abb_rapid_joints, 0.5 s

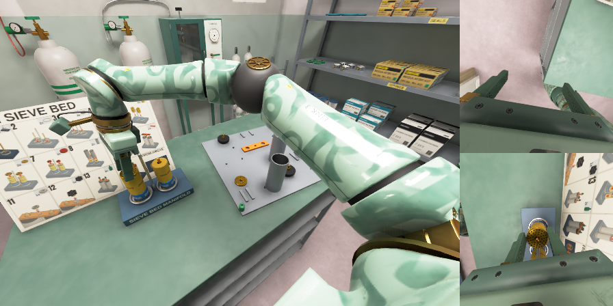R joints 112 9 -100 67 -96 95 -73, 561 9 147, -4 21 -98, 98 19 0, 42. L joints 156 74 -127 110 154 -127 78, 409 407 232, 0 0 -100, 0 -100 0, 110. Torso joints 275. Base. Head -34 40. Camera 162 -48 459, 63 -43 -65, -56 -83 0
T_ROB_R: MoveAbsJ [112.4,8.8,-99.6,67.2,-95.6,94.7,-73.3], vmax, fine, tool0;
T_ROB_R: g_MoveTo 42.4;
T_ROB_L: MoveAbsJ [156.0,73.9,-127.1,109.6,154.0,-127.2,78.1], vmax, fine, tool0;
T_ROB_L: g_MoveTo 110.0;
Set_torso [274.6];
Set_base [0.0,0.0,0.0];
Set_head [-34.3,40.2];

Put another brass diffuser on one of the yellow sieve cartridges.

T_ROB_R: MoveAbsJ [112.5,8.8,-99.7,67.1,-95.6,94.8,-73.4], vmax, fine, tool0;
T_ROB_R: g_MoveTo 53.4;
Set_base [0.1,0.1,0.0];
Set_head [-34.2,40.2];
